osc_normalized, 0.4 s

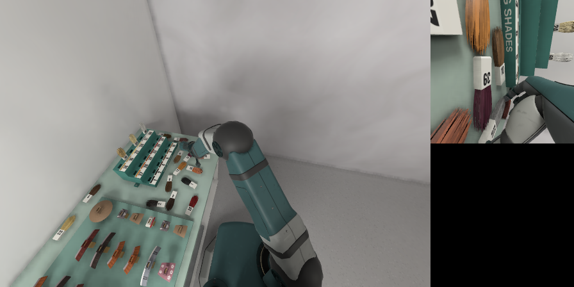R 535 476 12, 71 0 -71, 0 100 0, 63, tips 15 -6 124, 15 99 125, 7 44 74. Base. Head 13 50. Camera 15 191 715, 63 15 -77, 23 -97 0

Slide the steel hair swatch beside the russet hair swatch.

[0.035, -0.168, 0.004, -0.001, -0.001, -0.055, -0.01, 0.000, -0.011, 0.002, 0.000, 0.007, 0.002, 0.000, 0.000, -0.014, 0.000, 0.000, 0.000, 0.000, 0.000]
